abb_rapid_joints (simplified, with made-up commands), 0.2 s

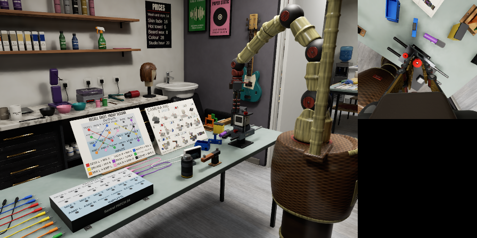R joints 17 4 29 98 0 48 -50, 521 -148 238, 0 0 -100, 55 -84 0, 24. Torso joints 242. Base. Camera -240 1340 629, 61 -74 -27, -77 -64 -1
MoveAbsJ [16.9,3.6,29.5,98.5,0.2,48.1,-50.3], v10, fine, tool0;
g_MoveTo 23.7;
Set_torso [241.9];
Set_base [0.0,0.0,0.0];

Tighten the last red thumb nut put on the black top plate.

MoveAbsJ [16.9,3.6,29.5,98.5,0.1,48.1,-50.2], v10, fine, tool0;
g_MoveTo 15.0;
Set_base [-0.1,0.0,0.0];
